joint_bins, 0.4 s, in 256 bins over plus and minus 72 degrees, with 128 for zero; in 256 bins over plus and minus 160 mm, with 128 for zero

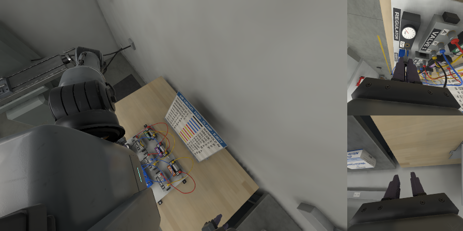R joints -49 22 -5 130 7 -38 4, 299 -276 216, 68 1 -73, -18 97 -16, 31. L joints -8 70 -110 110 34 -2 0, -75 241 120, 14 -55 -82, 97 25 0, 12. Torso joints 737. Base. Head 68 69. Camera 181 52 965, 14 34 -93, 93 -37 0

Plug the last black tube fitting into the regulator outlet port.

128 128 128 128 128 128 128 83 128 125 129 123 128 129 131 0 128 128 128 128 128 128
